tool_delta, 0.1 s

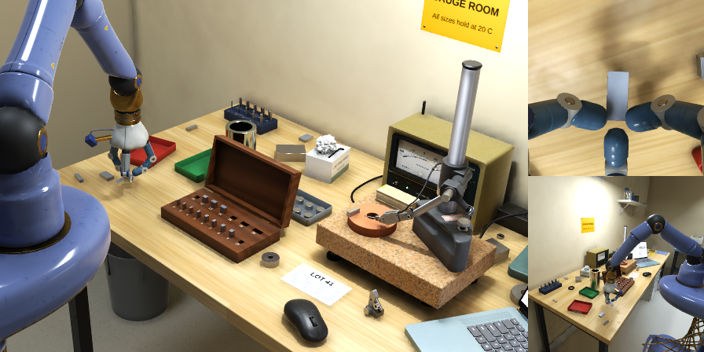R -289 903 1609, 0 100 0, 5 0 100, 12, tips 0 -16 132, 13 9 132, -9 5 130. Base. Camera 942, 2 48 87, 100 -3 0

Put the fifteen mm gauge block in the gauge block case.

R454472481500500493488t500504498i497494497m500500500 B500500500
